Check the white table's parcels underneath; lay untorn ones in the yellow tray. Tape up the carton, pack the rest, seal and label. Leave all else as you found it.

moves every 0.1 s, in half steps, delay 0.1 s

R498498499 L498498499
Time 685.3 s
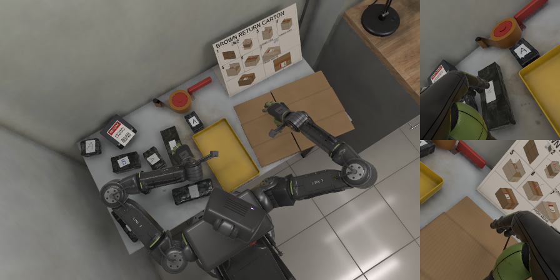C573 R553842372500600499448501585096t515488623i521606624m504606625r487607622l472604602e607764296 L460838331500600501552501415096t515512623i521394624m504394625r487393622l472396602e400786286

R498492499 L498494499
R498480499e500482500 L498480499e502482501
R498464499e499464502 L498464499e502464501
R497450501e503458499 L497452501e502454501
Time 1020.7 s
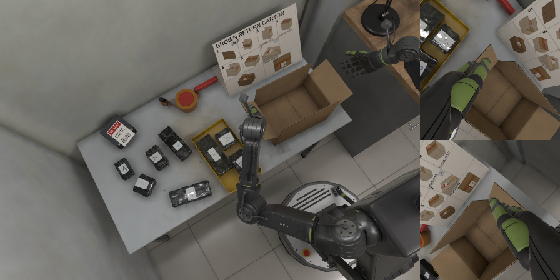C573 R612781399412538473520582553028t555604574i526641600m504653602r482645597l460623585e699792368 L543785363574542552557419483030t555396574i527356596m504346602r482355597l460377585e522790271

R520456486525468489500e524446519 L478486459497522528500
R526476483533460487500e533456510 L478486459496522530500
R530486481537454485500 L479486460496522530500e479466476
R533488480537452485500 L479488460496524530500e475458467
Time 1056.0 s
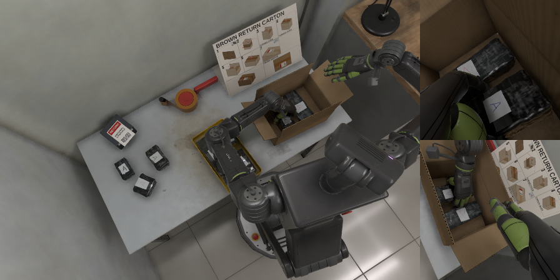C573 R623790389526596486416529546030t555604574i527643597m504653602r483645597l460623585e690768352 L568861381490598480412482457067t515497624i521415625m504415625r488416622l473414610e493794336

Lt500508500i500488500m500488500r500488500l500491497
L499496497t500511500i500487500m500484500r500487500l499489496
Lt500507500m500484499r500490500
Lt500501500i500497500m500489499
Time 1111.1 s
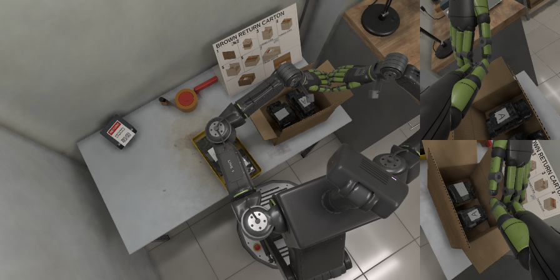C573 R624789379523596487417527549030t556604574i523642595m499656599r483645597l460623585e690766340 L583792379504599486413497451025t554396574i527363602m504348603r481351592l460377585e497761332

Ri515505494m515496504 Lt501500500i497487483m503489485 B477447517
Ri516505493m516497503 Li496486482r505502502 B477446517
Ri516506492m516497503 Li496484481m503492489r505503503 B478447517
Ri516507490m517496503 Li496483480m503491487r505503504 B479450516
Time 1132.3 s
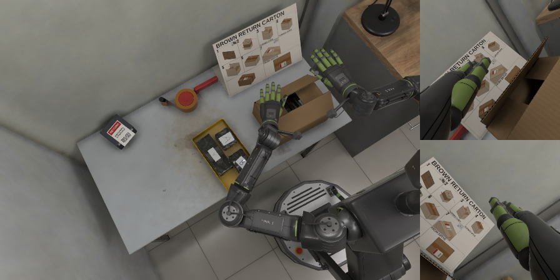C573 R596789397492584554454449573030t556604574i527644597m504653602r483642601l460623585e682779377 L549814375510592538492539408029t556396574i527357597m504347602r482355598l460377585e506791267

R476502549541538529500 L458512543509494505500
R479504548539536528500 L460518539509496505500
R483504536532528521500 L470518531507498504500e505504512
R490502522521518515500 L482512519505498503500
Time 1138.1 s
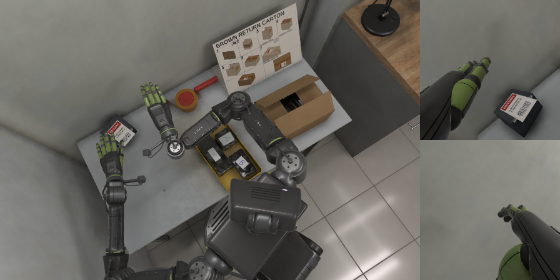C573 R429791375467556576478417552096t515466609i521626611m504626612r487626608l470621588e515787368 L389818329485588544528547416029t556396574i527357597m504347602r482355598l460377585e409793212

R541568545463506488500t500509506i500494504m500495504r500495504l501495505
R547578551457508486500t500504503m499500500r500496503e551524516
R550582553455508485500t500501500i500495502m500498500e553516517
R550582553455508485500t500494496i500498501m500497501e552516514
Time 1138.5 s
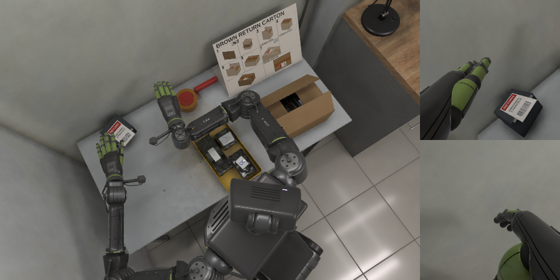C573 R438808384477578558474438574096t515477617i521617617m504618618r487618616l472613596e524793371 L389818329485588544528547416029t556396574i527357597m504347602r482355598l460377585e409793212

R547582554457508486500t500499499i500499501m500497502e551518512
R547584554457508486500t500504502m500501500e546514509
R547584554455508485500t500514506i500495502m500498500
R547582554457506486500t501500500i500500501m500500501
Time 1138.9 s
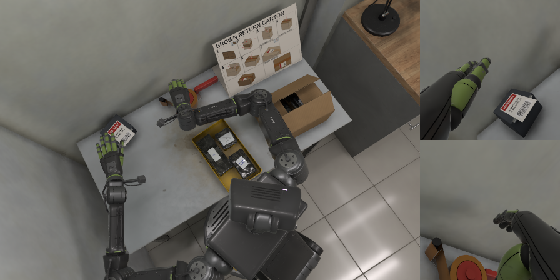C573 R449828395490595529474469591096t515478617i521615619m504616619r487616617l472613596e535796373 L390818329485588544528547416029t556396574i527357597m504347602r482355598l460377585e409793212

R545578550461506487500t501500500i500501500m500500501
R533558538469506489500t500507502i500496501m500498501
R522538525480504495500t502499500i500500499m500499500
R510516511489502498500t500497499i500502499
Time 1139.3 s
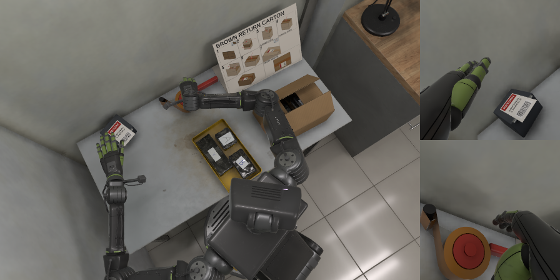C573 R458843403499600503477497597096t515484620i521611620m504615620r487616617l472613596e541798374 L390818330485588544528547416029t556396574i527357597m504347602r482355598l460377585e409793212

R506502501498500499500m500501500
hold
R501498498 L501498498
R498502499
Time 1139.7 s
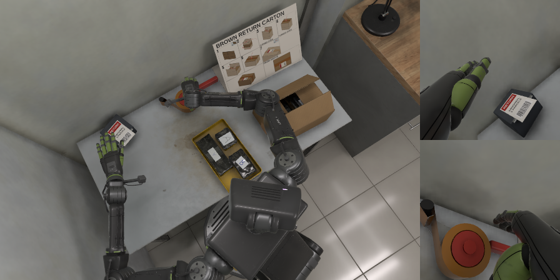C573 R459845404500600500477500597096t516479618i521615619m504615620r487616617l472613596e542799374 L390818330485588544528547416029t556396574i527357597m504347602r482355598l460377585e409793212

R488516500500498500500
R478532501500496500500
R476542502500496500500
R476548502500496500500e475512487
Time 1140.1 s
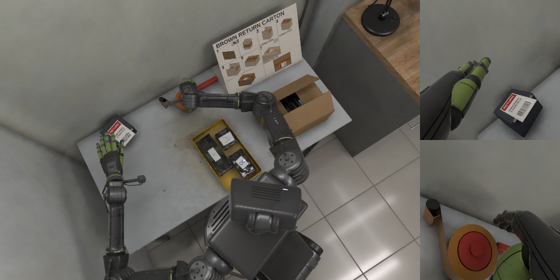C573 R455850405500600500475500597096t516479618i521615619m504615620r487616617l472613596e539800373 L390818330485588544528547416029t556396574i527357597m504347602r482355598l460377585e409793212

R486548501e481512489
R496542500502498501500e490514489
R501536498
R501530498
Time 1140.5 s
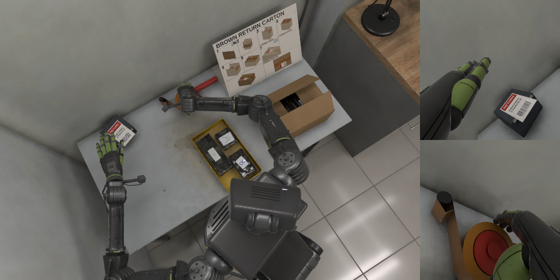C573 R452860405500600500473500596096t516479618i521615619m504616620r487616617l472613596e536803370 L389818330485588544528547416029t556396574i527357597m504347602r482355598l460377585e409793212

R501518498
hold
Ri500498501
hold
Rt499504502m500495503r500494503l500496503
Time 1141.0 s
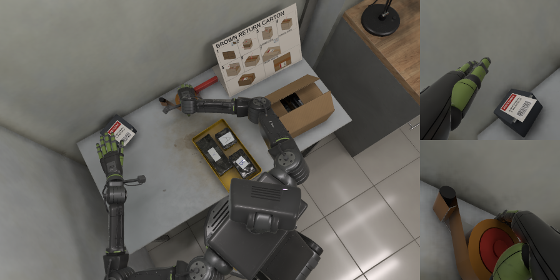C573 R452864405500600500473500596096t516479618i521616618m504616620r487616617l472613596e535805369 L389818330485588544528547416029t556396574i527357597m504347602r482355598l460377585e409793212

Rm500494503l500495504
Rt500504502m500499500r500494503
Rr500495503l500496503
Rt500503502r500496502l500493504
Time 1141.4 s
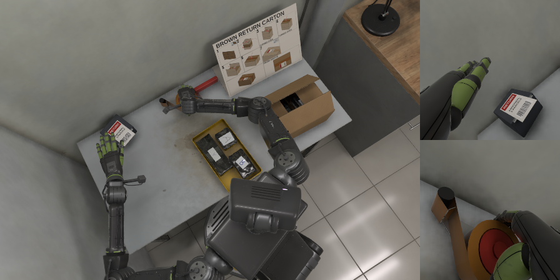C573 R452864405500600500473500596096t515483620i521615619m504613622r487610620l472608599e535805369 L389818330485588544528547416029t556396574i527357597m504347602r482355598l460377585e409793212

Rr500501500l500494504
Rt500503502r500501499
Rt500504502
Rt500505502l500498501
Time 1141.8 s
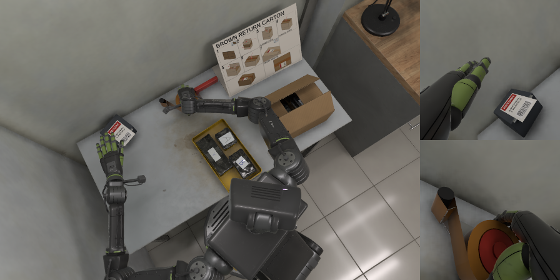C573 R452864405500600500473500596096t515486622i521615619m504614621r487610620l472602603e535805369 L389818330485588544528547416029t556396574i527357597m504347602r482355598l460377585e409793212

Rt500502501l500497502
R503498499t500513504i500494503m500497501r500499500l500505497
Rt501528505i500486505m500493502r500497501
Rt501540503i499480506m500490502r500495501
R502496501i499480505m500490501
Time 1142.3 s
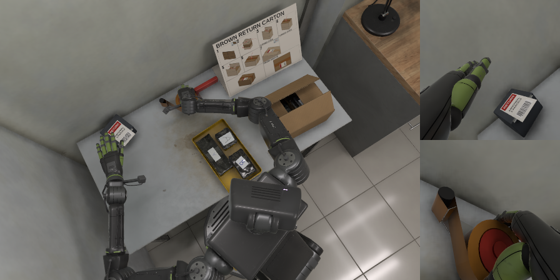C573 R452863405500600500473500596096t515491624i521614620m504613621r487610620l472605602e535805369 L389818329485588544528547416029t556396574i527357597m504347602r482355598l460377585e409793212

R502492501t500533502m500489502r501493502
R502486501t499530502i499481505m501488502
R501478498i499482505
R502470497
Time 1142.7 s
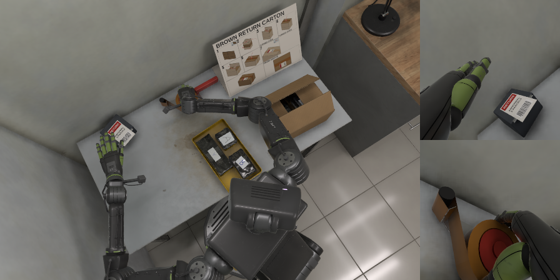C573 R453863405500600500473500596096t516496625i521611620m504612621r487609620l472607601e536805369 L389818330485589544528547416029t556396574i527357597m504347602r482355598l460377585e409793212

R504464493
R507452488
R508442482
R511440481t498532502i499483505
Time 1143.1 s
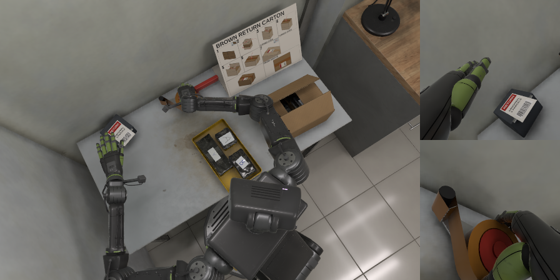C573 R453856404500600500473500596096t516495625i521611620m504612621r487609620l472607601e537803371 L390818330485588544528547416029t556396574i527357597m504347602r482355598l460377585e409793212

R510448483
R506466490e502484508
R503486495
hold
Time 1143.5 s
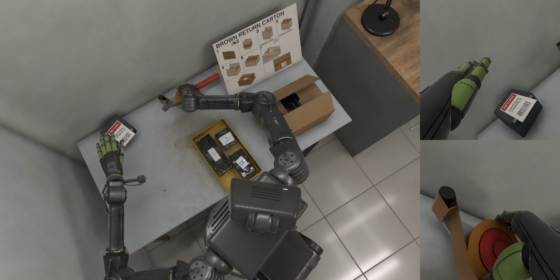C573 R455846401500600500473500596096t516495625i521611620m504612621r487609620l472607601e539799373 L390818330485588544528547416029t556396574i527357597m504347602r482355598l460377585e409793212

hold
R501494498t497531502r501493502
hold
R499492497
hold
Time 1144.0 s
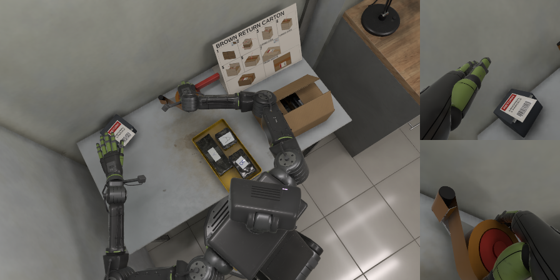C573 R455846401500600500473500596096t515495625i521611620m504612621r487609620l472607601e539799373 L390818330485588544528547416029t556396574i527357597m504347602r482355598l460377585e409793212

R500494496
hold
hold
hold
R503476490503500499500
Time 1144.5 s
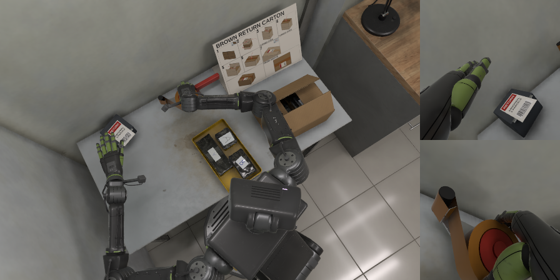C573 R455846400500600500473500596096t515495625i521611620m504612621r487609620l472607601e539799373 L389818330485588544528547416029t556396574i527357597m504347602r482355598l460377585e409793212

R501452482506498501500
R490422473514494504500r501492502
R475404467525488505500
R459394464534484509500
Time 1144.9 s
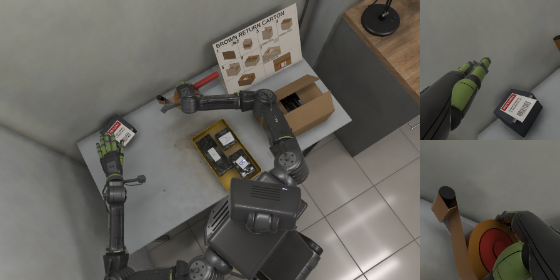C573 R454837397499600505471495595096t515495625i521611620m504612621r487609620l472607601e539797374 L390818330485588544528547416029t556396574i527357597m504347602r482355598l460377585e409793212

R450396463541482510500e461468503
R445398460546484513500e461470500
R445400456548486517500e453474493
R447404448548490521500e453482489
